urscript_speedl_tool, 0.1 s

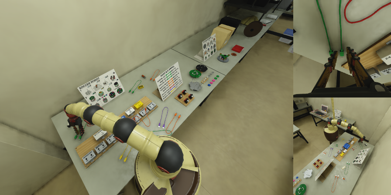R -611 1038 376, -2 93 -37, 100 1 -5, 31. Base. Camera 1085, 1 80 61, 100 -1 0

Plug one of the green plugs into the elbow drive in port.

speedl(in_tool([-0.008, -0.004, 0.024, 0.00, 0.00, 0.00]), a=5)
rq_move(195)
set_base([0.000, 0.000, 0.00])
